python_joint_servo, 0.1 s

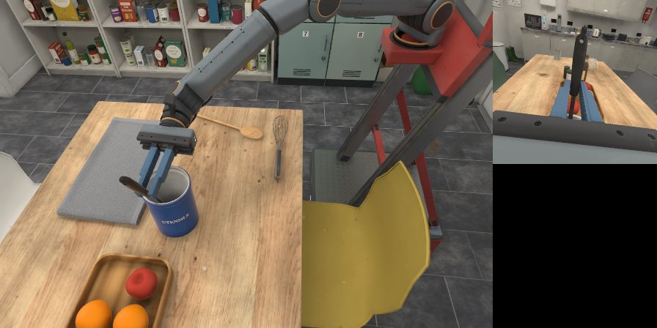R joints -32 69 52 101 53 -121, 743 687 225, 9 98 -17, 100 -9 -1, 19. Torso joints 606. Camera 452 1080 779, 11 -66 -74, -99 -12 -4
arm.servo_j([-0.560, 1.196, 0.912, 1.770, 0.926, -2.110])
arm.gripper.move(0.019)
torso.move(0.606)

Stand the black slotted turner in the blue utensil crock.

arm.gripper.move(0.048)
